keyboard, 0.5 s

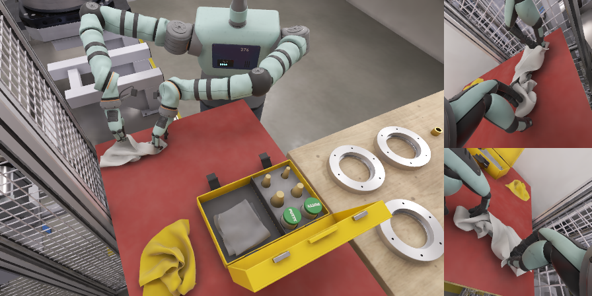R -337 745 584, 0 100 0, 12 0 -99, 0, tips 14 31 105, 18 43 105, 7 42 106. L -201 776 594, 0 100 0, 41 0 91, 32, tips 13 -17 104, 18 -62 105, 3 -62 105. Base. Camera 792, 2 81 59, 100 -3 0

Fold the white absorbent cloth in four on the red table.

L> f4 s1 x5 thumb 0 -5 0 index 0 3 0 middle 0 4 0
